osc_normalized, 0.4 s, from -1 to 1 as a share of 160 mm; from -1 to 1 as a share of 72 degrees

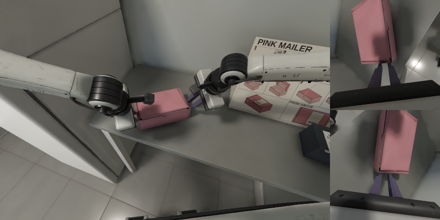R 523 -156 61, 39 20 -90, 89 17 42, 20. L 478 85 60, 43 -4 -90, -89 -17 -41, 21. Base. Head -6 50. Camera 146 -7 492, 63 -6 -77, -10 -100 0

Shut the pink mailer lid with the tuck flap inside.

[0.048, 0.008, 0.061, -0.021, 0.081, 0.002, 0.68, 0.040, 0.006, 0.066, -0.019, 0.085, 0.000, 0.68, 0.000, 0.000, 0.000, 0.000, 0.000]
